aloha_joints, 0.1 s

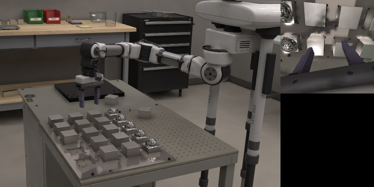R joints 61 96 -82 91 -84 97 -77, 772 -141 93, 1 1 -100, 95 30 2, 66. Torso joints 542. Base. Camera 1306 1357 619, -44 -85 -29, -89 45 4
[1.062, 1.679, -1.436, 1.584, -1.460, 1.687, -1.343, 0.60, 0.542, 0.000, 0.000, 0.000]

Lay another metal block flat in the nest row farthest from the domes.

[1.215, 1.668, -1.416, 1.684, -1.454, 1.695, -1.472, 0.60, 0.542, 0.000, 0.000, 0.000]
